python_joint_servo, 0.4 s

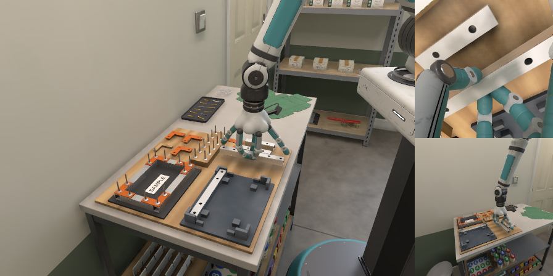R joints 3 34 124 0 22 -73, 480 -18 50, 0 0 -100, 34 94 0, 17, tips 0 -17 146, 101 -33 139, 8 14 146, -9 14 145, -101 -33 139. Torso joints 775. Base. Camera 576 779 560, 4 -87 -50, -100 -3 -3
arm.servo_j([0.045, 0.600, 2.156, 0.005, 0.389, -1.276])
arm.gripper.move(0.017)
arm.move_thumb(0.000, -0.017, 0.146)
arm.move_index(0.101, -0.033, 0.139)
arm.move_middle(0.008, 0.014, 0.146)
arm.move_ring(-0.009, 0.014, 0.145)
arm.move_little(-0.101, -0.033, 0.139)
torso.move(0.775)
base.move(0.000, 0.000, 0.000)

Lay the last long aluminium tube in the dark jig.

arm.servo_j([-0.060, 0.535, 2.158, -0.021, 0.456, -1.450])
arm.gripper.move(0.002)
arm.move_thumb(0.000, -0.003, 0.137)
arm.move_index(0.097, -0.031, 0.142)
arm.move_middle(0.004, 0.002, 0.139)
arm.move_ring(-0.006, 0.004, 0.140)
arm.move_little(-0.094, -0.030, 0.143)
